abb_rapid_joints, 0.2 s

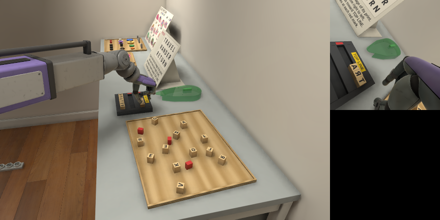R joints -24 82 153 -16 -46 24, 736 283 905, 2 -1 -100, 99 12 2, 13, tips 15 25 122, 15 70 123, 6 35 85, -8 30 76, -18 32 67. Torso joints 696. Base. Camera 329 -473 1385, 47 70 -53, 83 -55 1
MoveAbsJ [-24.1,81.6,153.0,-15.6,-45.9,24.5], vmax, fine, tool0;
g_MoveTo 12.6;
Set_thumb [15.2,24.8,122.0];
Set_index [14.8,70.1,123.1];
Set_middle [6.3,34.6,85.0];
Set_ring [-8.3,30.3,76.4];
Set_little [-18.0,32.0,67.3];
Set_torso [696.3];
Set_base [0.0,0.0,0.0];

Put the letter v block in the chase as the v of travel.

MoveAbsJ [-16.6,81.7,121.7,5.3,-44.2,-9.2], vmax, fine, tool0;
g_MoveTo 12.9;
Set_thumb [15.3,24.6,122.1];
Set_index [14.7,70.2,122.8];
Set_middle [6.2,35.3,86.4];
Set_ring [-8.3,31.7,77.5];
Set_little [-18.0,32.6,70.5];
